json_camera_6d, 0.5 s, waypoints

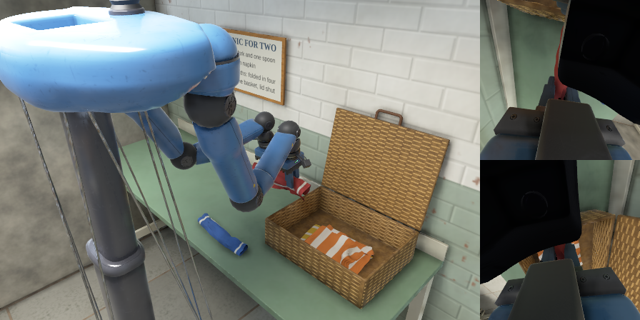R 199 85 1407, 13 83 55, 73 -46 51, 19. L 119 45 1488, 13 83 55, -73 45 -51, 22. Base. Camera 1772, -3 -88 -47
{"right": {"position": [0.199, 0.085, 1.407], "rotation": [-0.670, -0.333, 0.664, 0.731, -0.455, 0.509], "gripper": 0.019}, "left": {"position": [0.119, 0.045, 1.488], "rotation": [0.673, 0.330, -0.662, -0.728, 0.452, -0.515], "gripper": 0.022}, "base": [0.000, 0.000, 0.000]}

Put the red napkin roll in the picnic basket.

{"right": {"position": [0.198, 0.086, 1.407], "rotation": [-0.670, -0.329, 0.665, 0.731, -0.444, 0.518], "gripper": 0.017}, "left": {"position": [0.119, 0.044, 1.489], "rotation": [0.673, 0.332, -0.661, -0.729, 0.453, -0.514], "gripper": 0.020}, "base": [0.001, -0.022, -0.002]}
